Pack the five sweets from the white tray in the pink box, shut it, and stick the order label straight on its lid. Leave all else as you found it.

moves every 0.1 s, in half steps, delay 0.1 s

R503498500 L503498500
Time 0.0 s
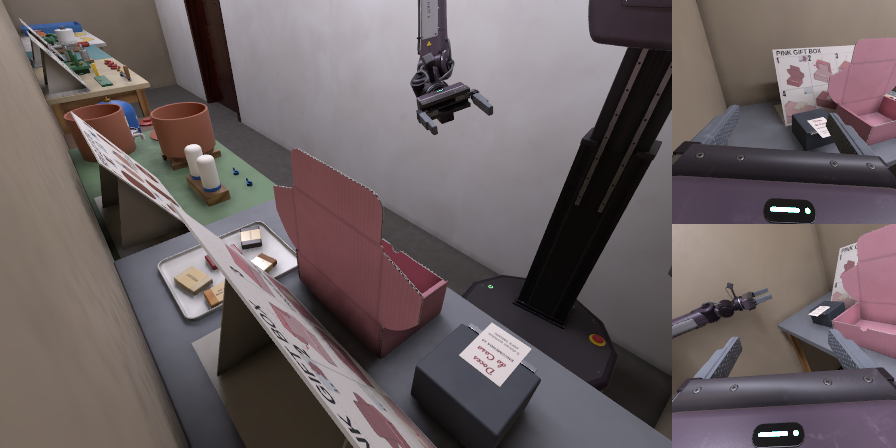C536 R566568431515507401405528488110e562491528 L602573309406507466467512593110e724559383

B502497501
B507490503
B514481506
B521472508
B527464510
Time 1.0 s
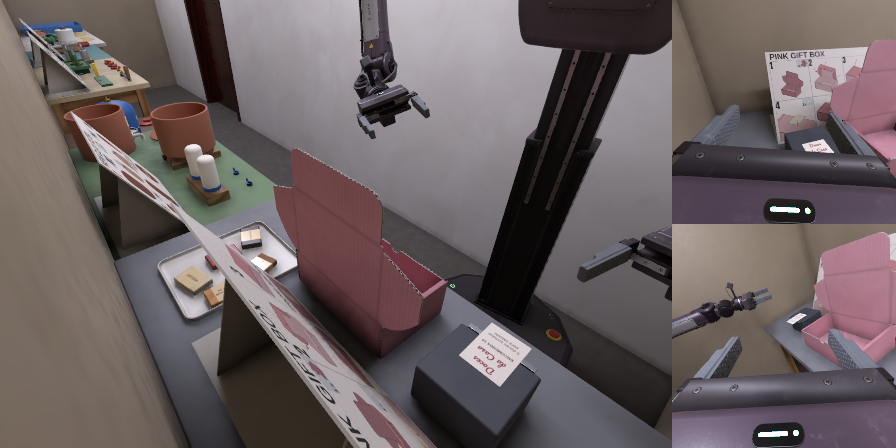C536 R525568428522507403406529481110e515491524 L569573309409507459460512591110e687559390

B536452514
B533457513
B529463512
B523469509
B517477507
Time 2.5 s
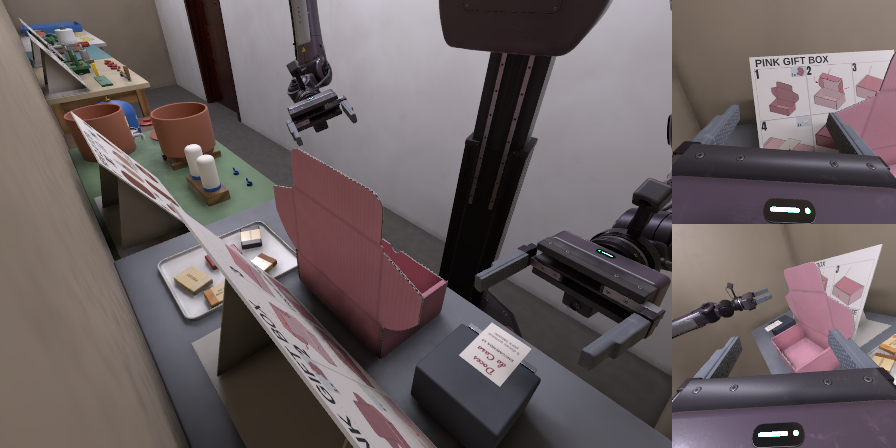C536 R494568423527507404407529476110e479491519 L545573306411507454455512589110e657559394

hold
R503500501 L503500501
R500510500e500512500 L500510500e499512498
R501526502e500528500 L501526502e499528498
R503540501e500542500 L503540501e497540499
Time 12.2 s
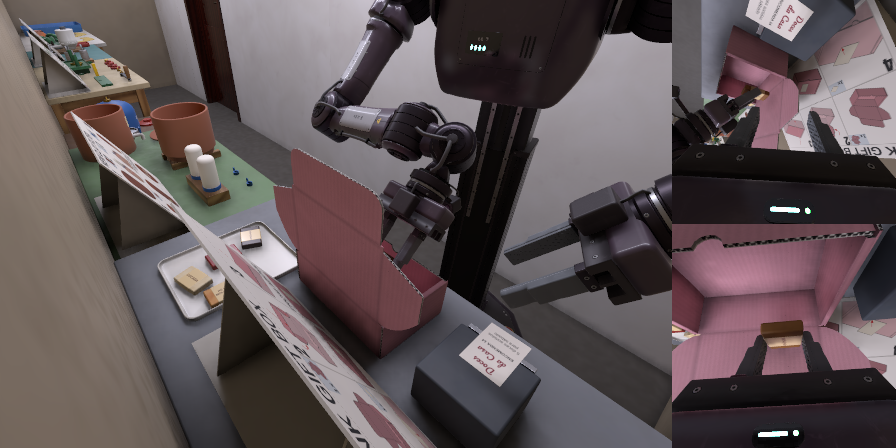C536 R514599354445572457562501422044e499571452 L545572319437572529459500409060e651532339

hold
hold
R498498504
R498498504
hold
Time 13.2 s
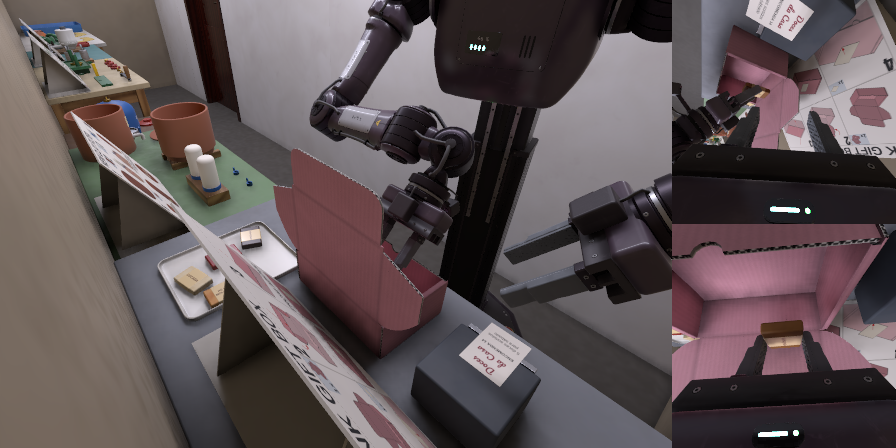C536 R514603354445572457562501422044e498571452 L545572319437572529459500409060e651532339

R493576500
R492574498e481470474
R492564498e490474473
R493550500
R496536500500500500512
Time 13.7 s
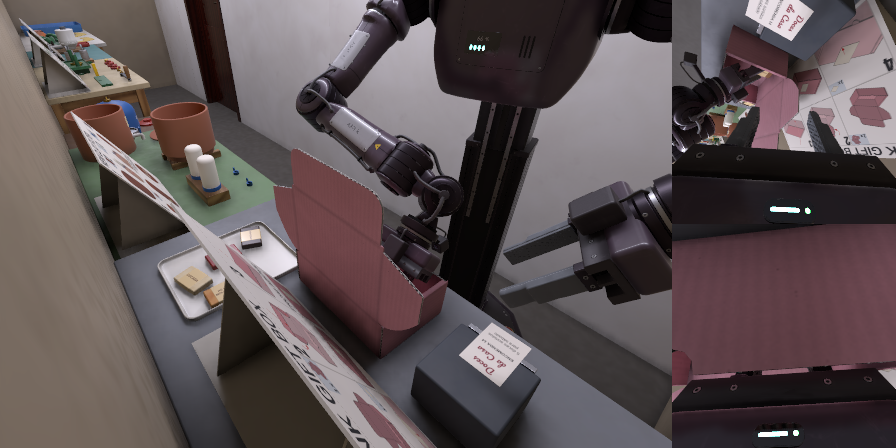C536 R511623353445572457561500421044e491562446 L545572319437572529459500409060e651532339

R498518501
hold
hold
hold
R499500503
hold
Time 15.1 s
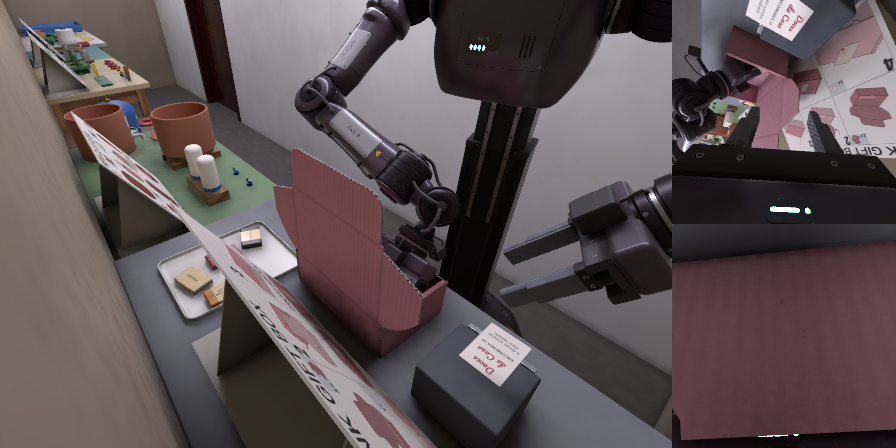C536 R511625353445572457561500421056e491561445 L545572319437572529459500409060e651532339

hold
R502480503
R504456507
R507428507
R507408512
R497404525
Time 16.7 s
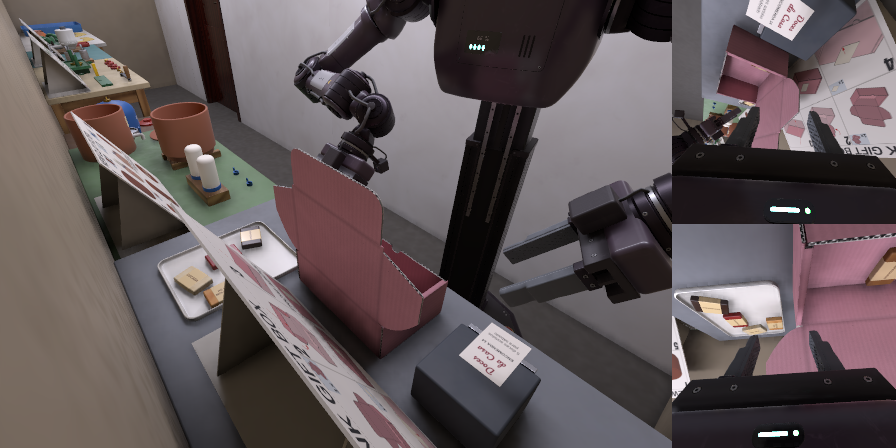C536 R485598393444571457561500421062e486562496 L545572319437572529459500409060e651532339

R405514545
R400518525
R398520507
R397522498e488474503
R401526493e491492494
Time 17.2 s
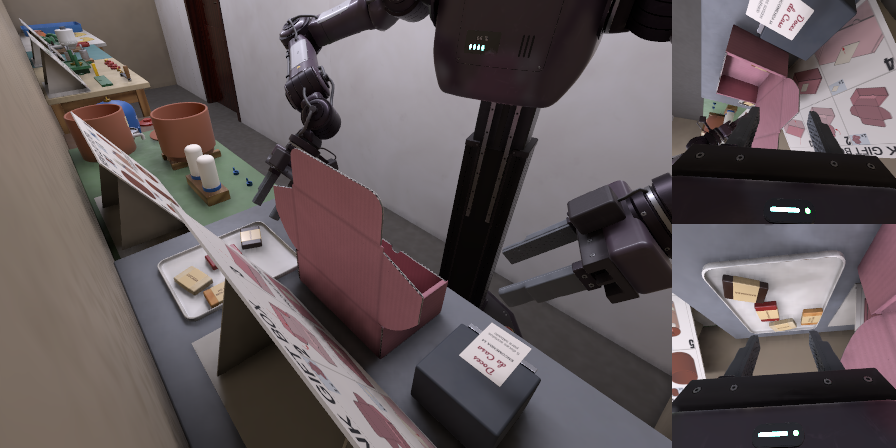C536 R455604401444571457561500421062e477538509 L545572319437572529459500409060e651532339

R421542486498500501500
R445554480
R473536486
hold
hold
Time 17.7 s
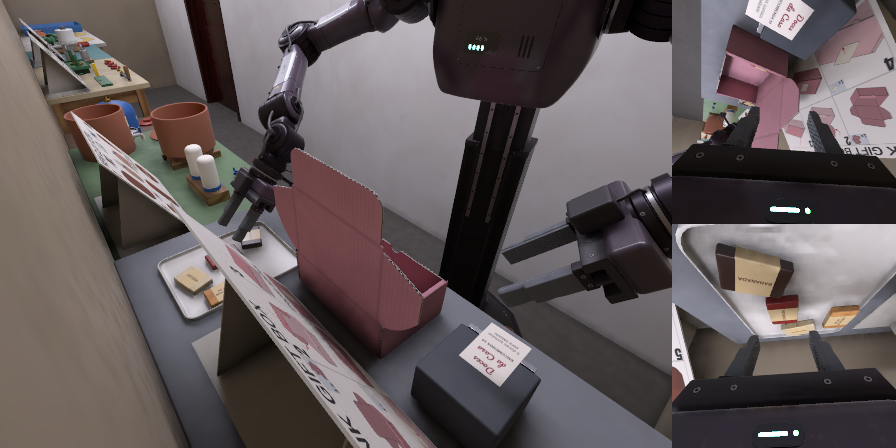C536 R441613397444571456561500421062e478542505 L544572319437572529459500409060e651532339

hold
R503500501
hold
R494510494
R479528485
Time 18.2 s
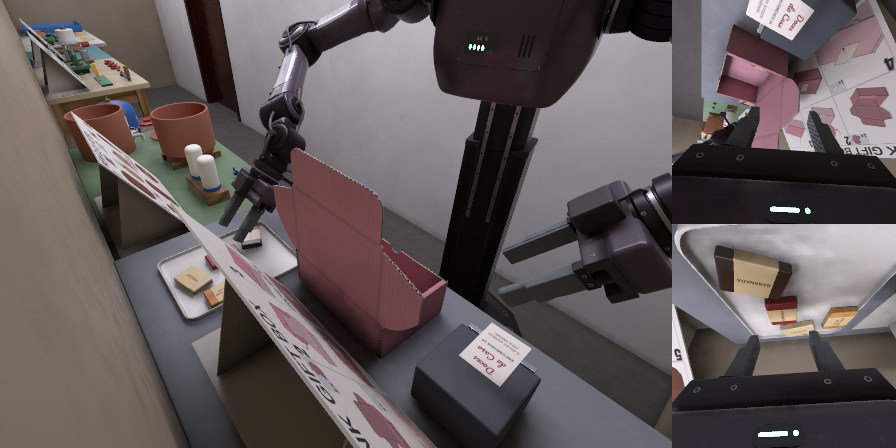C536 R441614397444571457561500421062e478543505 L545572319437572529459500409060e651532339

R474540481
R479540482
R486534490
R492524495
R496514498500502500475
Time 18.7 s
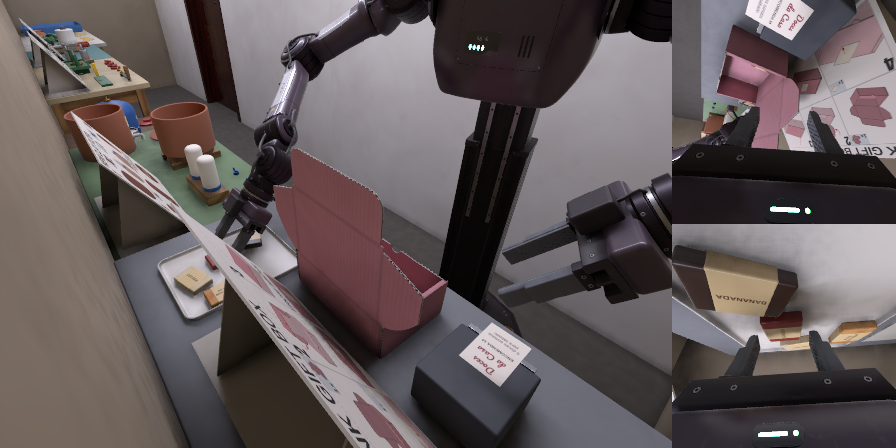C536 R435624393444571457561500421062e479550499 L545572319437572529459500409060e651532339

R500508500
R503504501
hold
R501500502
hold
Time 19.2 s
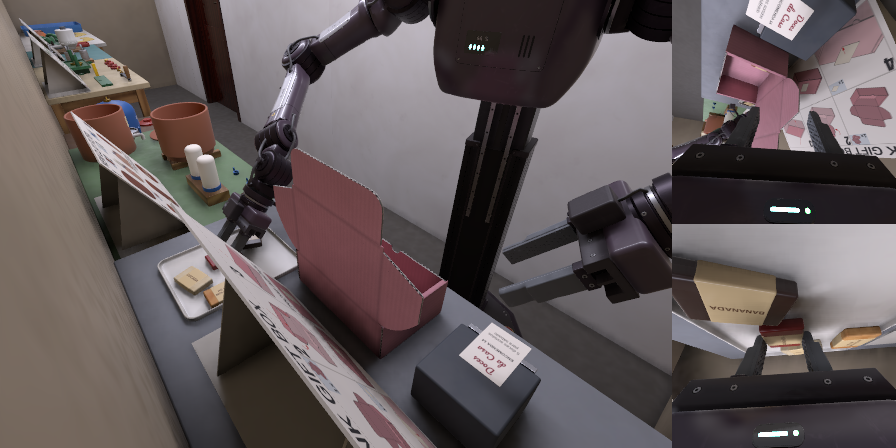C536 R435626392444571457561500420044e480551498 L545572319437572529459500409060e651532339

R501500502500500500492
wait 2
R502484503
R506466506
R517440513
R532422520500498500500
R553424521501494502500
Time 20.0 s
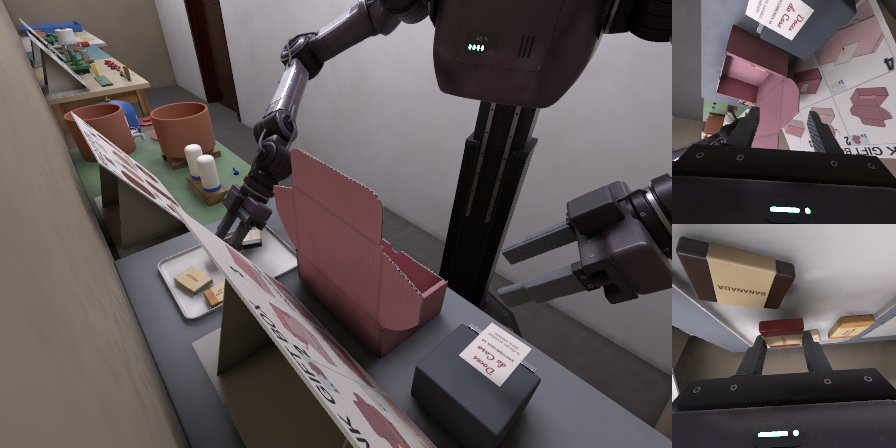C536 R438616394444571457561500421044e478545503 L544572319437572529459500409060e651532339

R573436516500490500500e491460524
R589456511500486500500
R599472504500482500500
R604480501500480500500
R603480502500482500500
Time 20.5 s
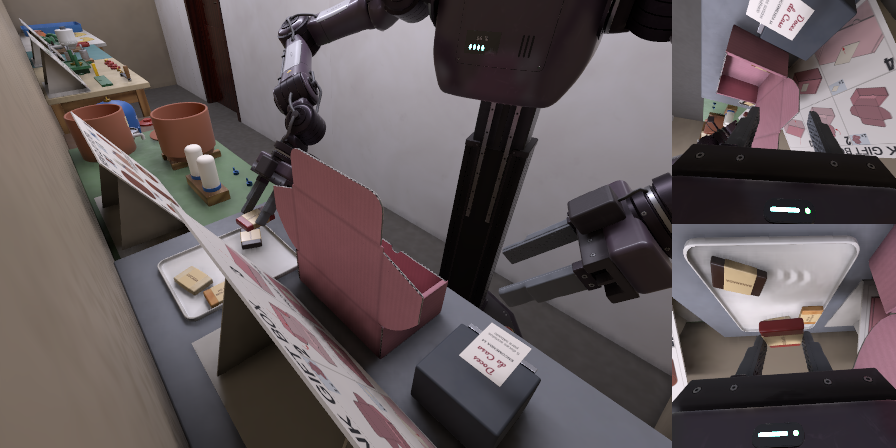C536 R461603397450571450570500429044e477537509 L545572319437572529459500409060e651532339

R603482499500484500500
R601482491500486500500
R595486474
R587490458500502500500
R570496438498514501500
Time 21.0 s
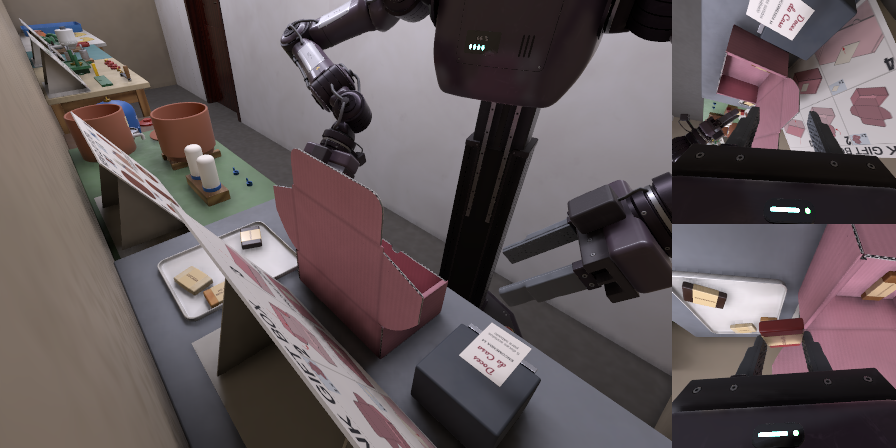C536 R488599393456571445578500437044e480550503 L545572319437572528459500409060e651532339

R553500422500522500500
R543502414500526500500
R537504420500526500500
R523500450498516501500
hold
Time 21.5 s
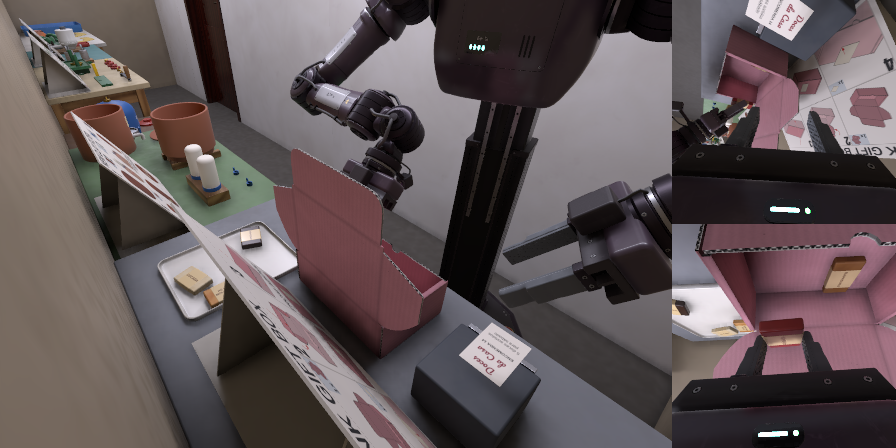C536 R500600371445571456563501422044e487566473 L545572319437572529459500409060e651532339

hold
R500498507499500498500
R499498503
hold
R500502500
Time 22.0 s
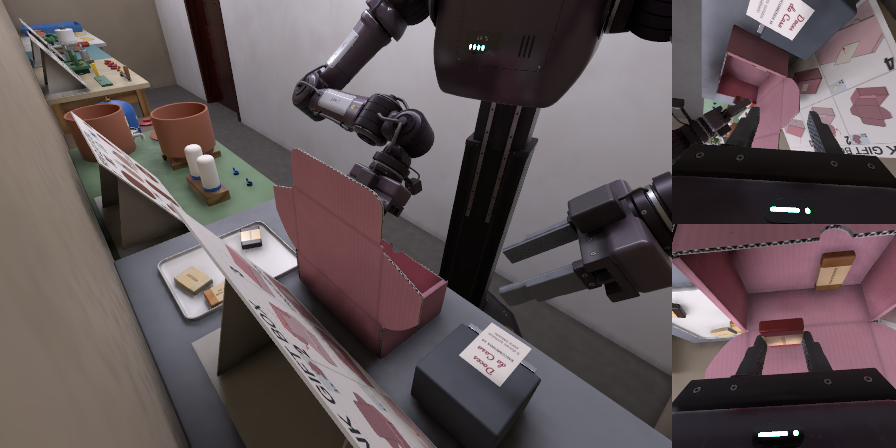C536 R501599371445571456562500422044e487566473 L545572319437572528459500409060e651532339

R497520499
R494542499500502500500
R491562496
R490574495
R490572495500500500500
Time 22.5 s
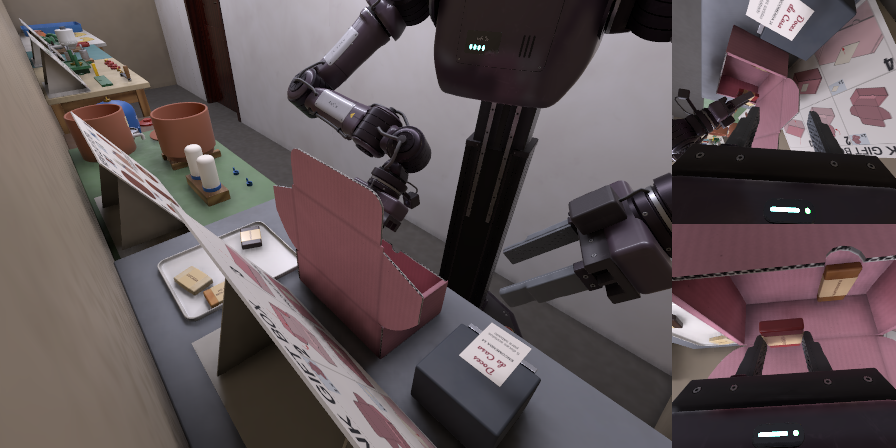C536 R499610370444571457561500421044e482561469 L545572319437572529459500409060e651532339

R491564496
R493550497
R497536499500500500512
R501520502
hold
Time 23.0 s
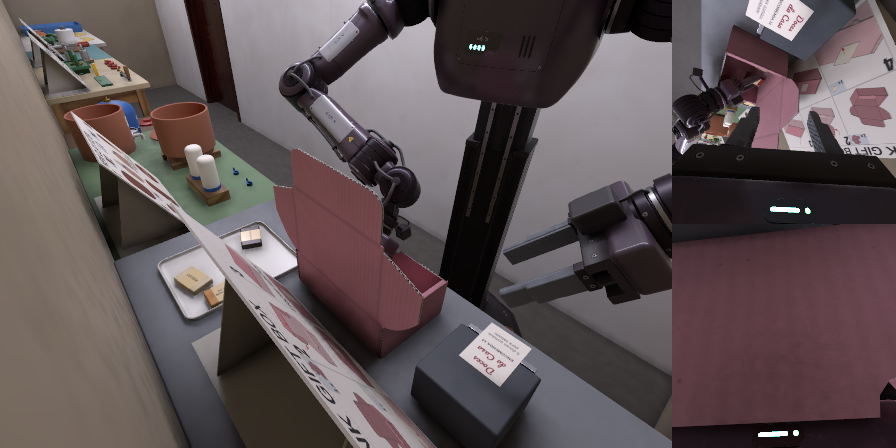C536 R497625368444571457561501421044e481558463 L545572319437572529459500409060e651532339

hold
hold
R499500503
hold
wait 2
R502482503
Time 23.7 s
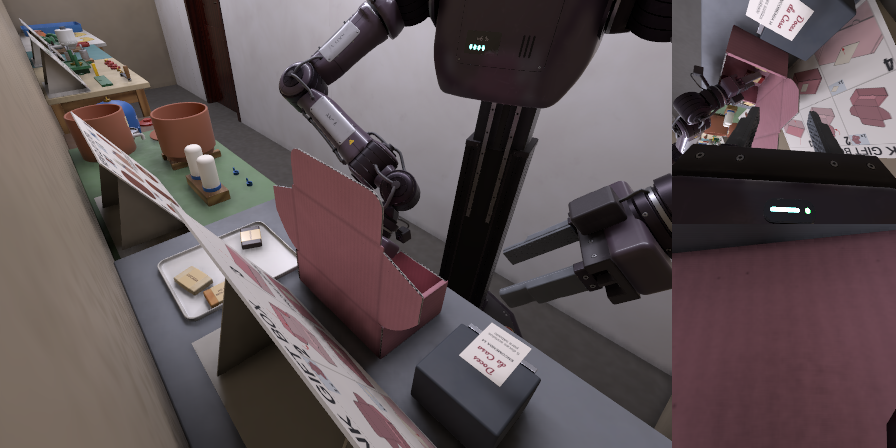C536 R497626368444571457561501421056e481558463 L545572319437572529459500409060e651532339

R503462505
R508436509
R513416513500502500503
R508408521
R498412534498506501515
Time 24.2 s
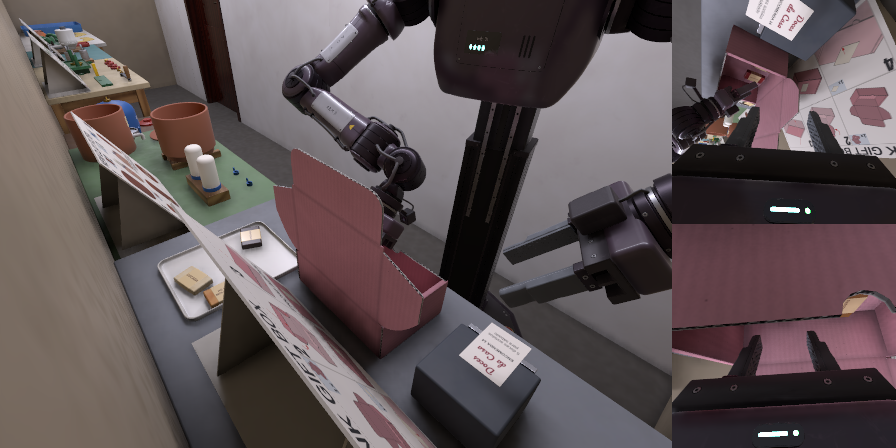C536 R499612370444571457561500421056e483561469 L545572319437572529459500409060e651532339

R478436559499514503500e513516551
R457466579499520503511e501500563
R445486586498522504500e489480570
R438498586498522504504e483466572
R431506578499520503500
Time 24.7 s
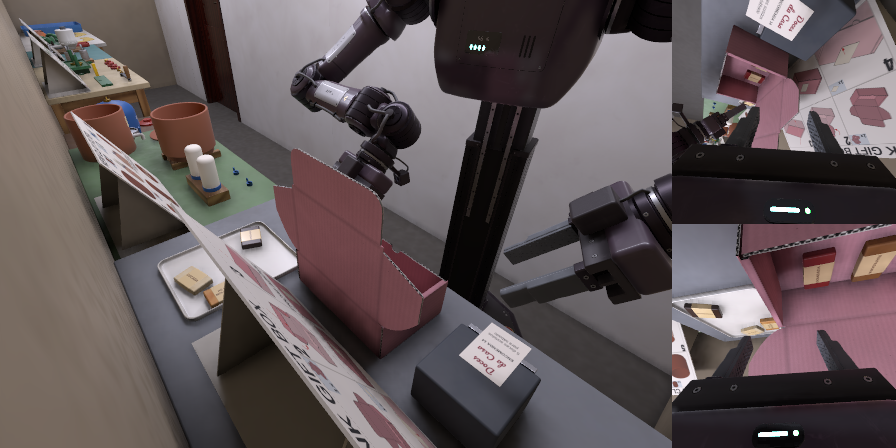C536 R492598386438570464550500413081e485563486 L545572319437572529459500409060e651532339

R424510571499520503500
R420512564499518503500
R418516558499516503500
R418520553499514503500
R419524548499514503500
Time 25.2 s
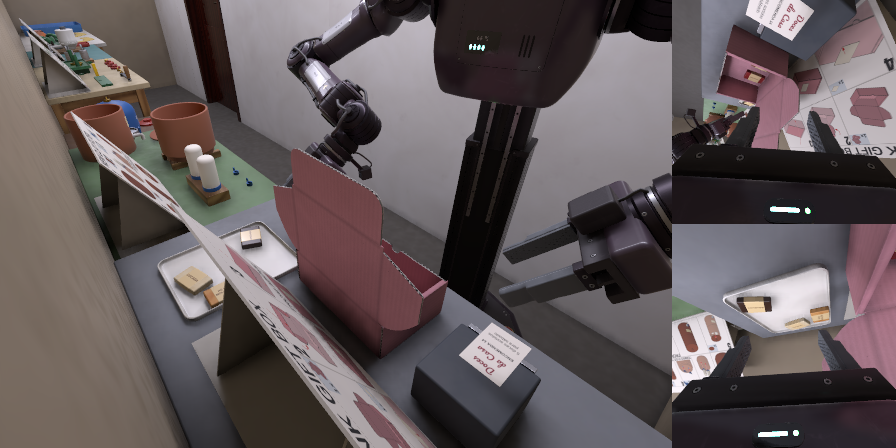C536 R471601405431568475534500406085e482551504 L545572319437572529459500409060e651532339

R431540529498510501500
R446550508
R469532500
hold
R504500502
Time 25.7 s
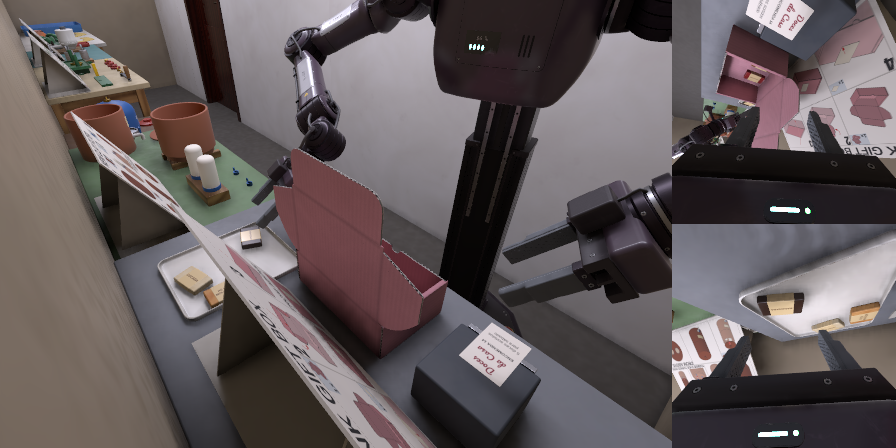C536 R453611411429567480527500404085e481546508 L544572319437572529459500409060e651532339

hold
R500502500500502500497
R490524499
R482544497
R481548496
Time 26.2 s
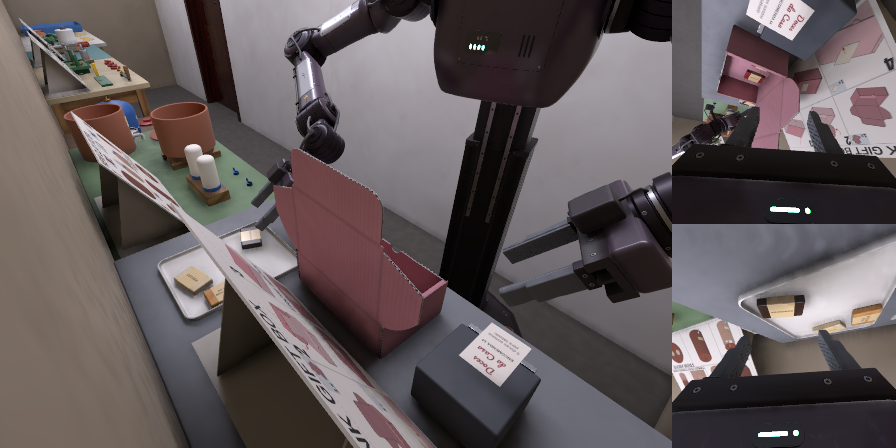C536 R452615411429567481526500404085e480546505 L545572319437572528459500409060e651532339

R486542497
R493532500
R496522500501498502478
R500514500
R500506500500500500500
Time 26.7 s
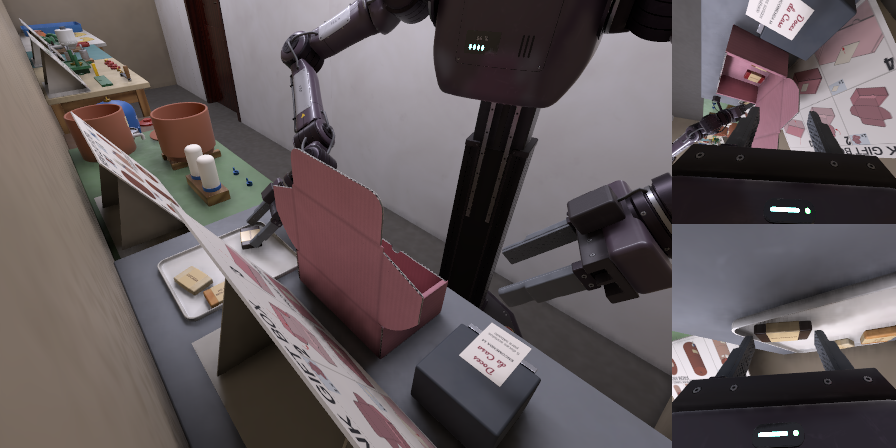C536 R449624410428567480527501404067e479548502 L545572319437572528459500409060e651532339

hold
R501506502500500500492
hold
hold
R504492502
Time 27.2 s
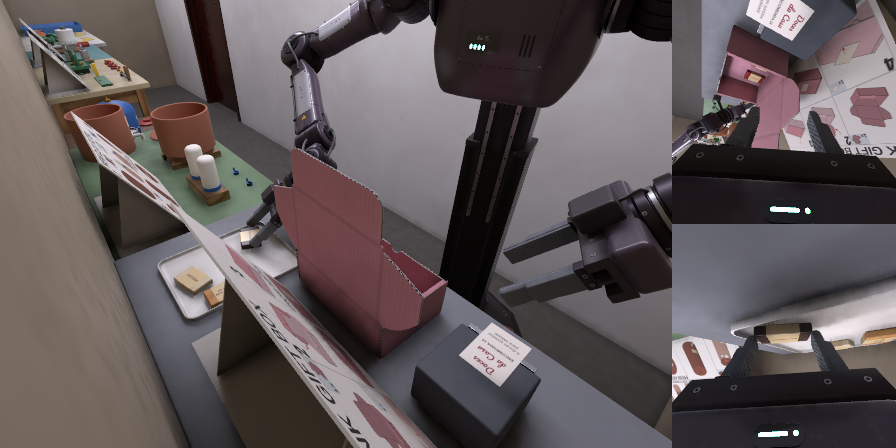C536 R449624410428566480527500404067e479548501 L545572319437572529459500409060e651532339

R509474504
R519444507e500486519
R534426509500500500500e507490526
R551424499500496500500e513506520
R565434488500492500500e513518506
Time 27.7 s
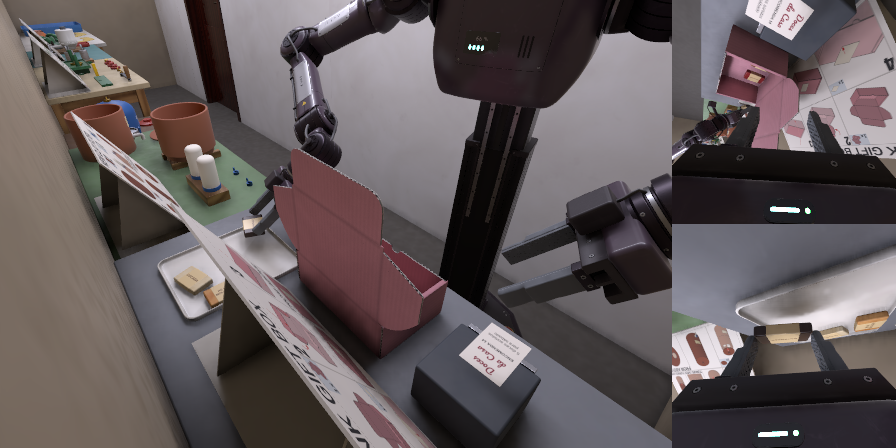C536 R453614411428567480527500404067e479545506 L545572319437572529459500409060e651532339

R575450470500488500500e501522483
R581464456500486500500
R584472450500484500500
R585478447500484500500
R580482443500484500500
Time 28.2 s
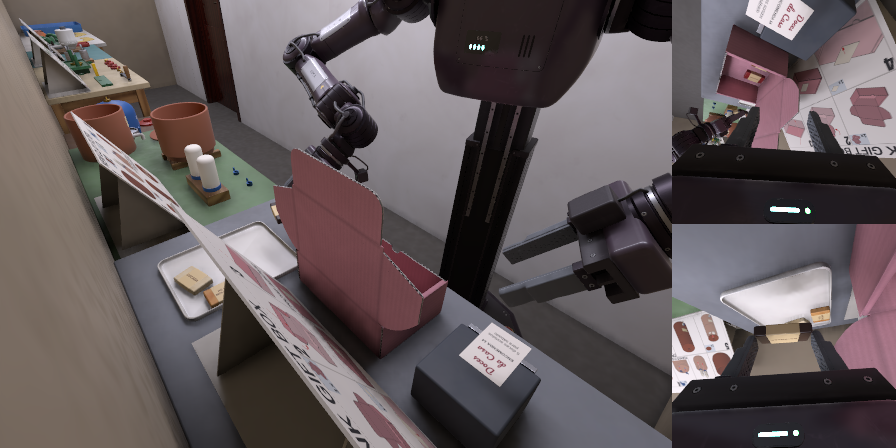C536 R473601402431567472538501408067e480550501 L545572319437572529459500409060e651532339

R577486438500484500500
R572490434500486500500
R566494428499488498500
R563500423499488498500
R560502423498488501500
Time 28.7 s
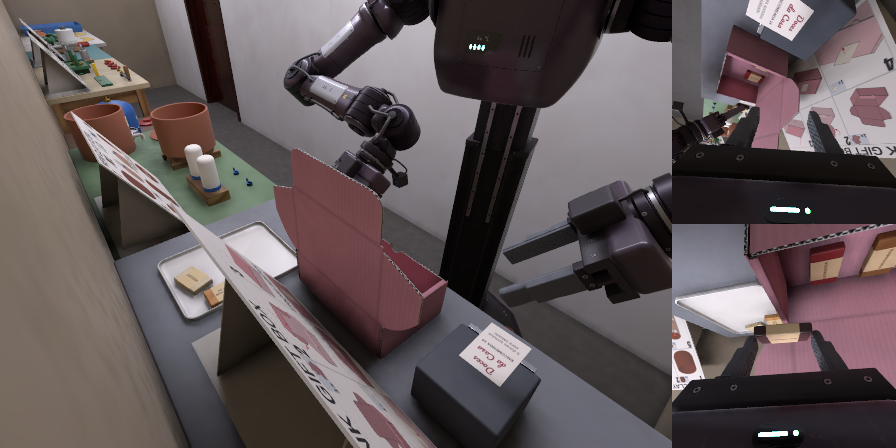C536 R495598381436567462552500414067e483562475 L545572319437572528459500409060e651532339

R557502422498488501500
R556502420499488498500
R557502422499490498500
R554502428500490500500
R532498457
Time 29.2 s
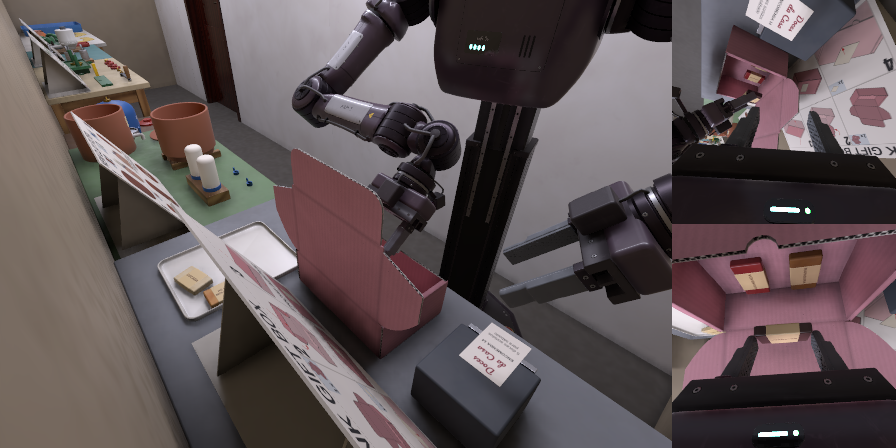C536 R510599360440567456559500419067e489565456 L545572319437572529459500409060e651532339

R510498489
hold
hold
hold
hold
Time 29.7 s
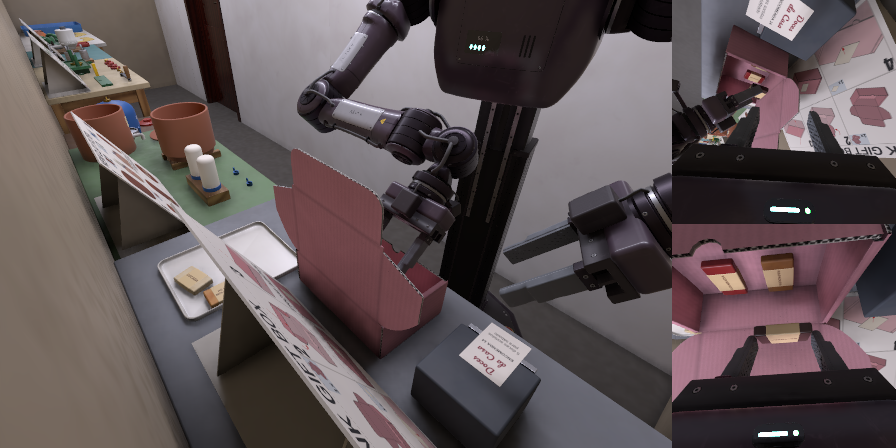C536 R514599354441567454562500421067e492565451 L545572319437572528459500409060e651532339

R498518501
R496538500
R493554500
R492566498
R492564498
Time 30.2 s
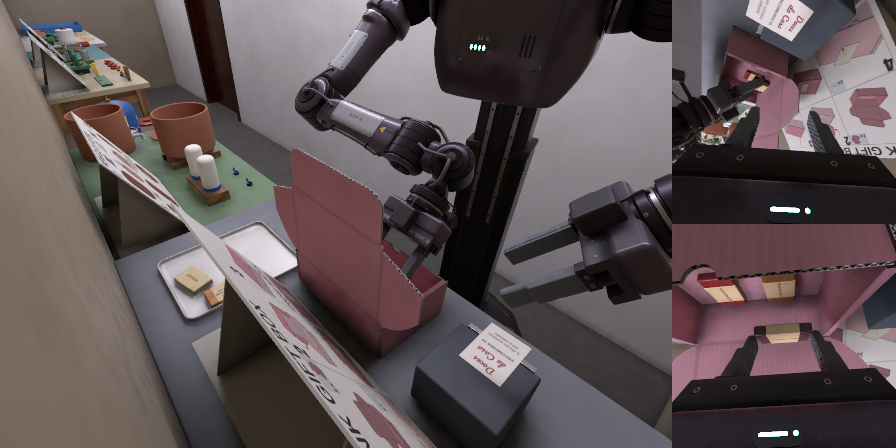C536 R513609354441567455561501421067e490562449 L545572319437572529459500409060e651532339

R493554497
R494542499
R497532502500500500512
R499516503
R501506502
